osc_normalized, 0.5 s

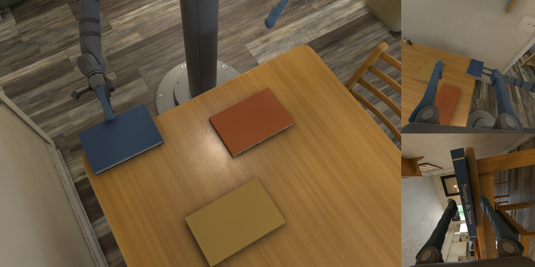R 413 -401 756, 99 17 0, 0 0 -100, 62. L 428 26 1182, 40 -83 -40, -90 -43 0, 124. Camera 994 -210 1806, -40 7 -91, 24 97 -3

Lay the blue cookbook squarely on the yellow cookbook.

[0.094, 0.022, -0.002, 0.001, -0.007, 0.000, 0.01, 0.001, 0.000, 0.000, 0.000, 0.000, 0.000, -1.00]
